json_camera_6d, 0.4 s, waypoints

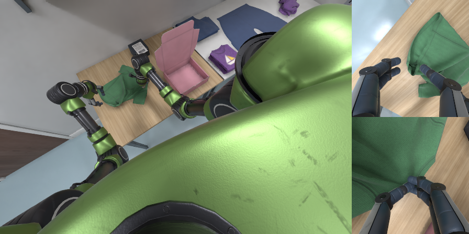R -225 -255 864, -9 -11 99, 20 -98 -9, 0, tips 0 0 143, 12 3 145, -12 2 145. L -452 -113 707, -7 22 97, 27 -94 23, 40, tips 0 29 146, 12 -28 147, -12 -28 146. Base. Camera 1560, 0 -31 -95
{"right": {"position": [-0.225, -0.255, 0.864], "rotation": [-0.975, -0.193, -0.108, 0.202, -0.975, -0.088], "gripper": 0.000, "thumb": [0.000, 0.000, 0.143], "index": [0.012, 0.003, 0.145], "middle": [-0.012, 0.002, 0.145]}, "left": {"position": [-0.452, -0.113, 0.707], "rotation": [-0.961, -0.276, -0.006, 0.267, -0.936, 0.228], "gripper": 0.040, "thumb": [0.000, 0.029, 0.146], "index": [0.012, -0.028, 0.147], "middle": [-0.012, -0.028, 0.146]}, "base": [0.000, 0.000, 0.000]}

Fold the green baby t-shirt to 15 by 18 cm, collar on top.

{"right": {"position": [-0.225, -0.255, 0.864], "rotation": [-0.975, -0.192, -0.111, 0.202, -0.975, -0.089], "gripper": 0.000, "thumb": [0.000, 0.018, 0.131], "index": [0.012, -0.012, 0.137], "middle": [-0.012, -0.014, 0.137]}, "left": {"position": [-0.445, -0.109, 0.707], "rotation": [-0.981, -0.195, -0.006, 0.188, -0.950, 0.248], "gripper": 0.040, "thumb": [0.000, 0.029, 0.146], "index": [0.012, -0.028, 0.147], "middle": [-0.012, -0.028, 0.146]}, "base": [0.000, 0.000, 0.000]}
